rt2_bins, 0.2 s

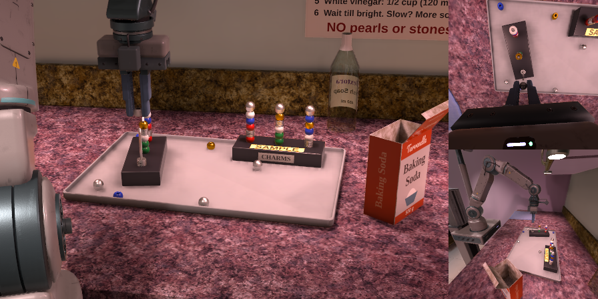R 563 5 138, -1 0 -100, 5 -100 0, 15. Base. Camera -440 -298 494, 91 14 -39, 15 -99 -1

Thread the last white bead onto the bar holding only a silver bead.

0 128 128 126 128 128 128 228 128 128 128
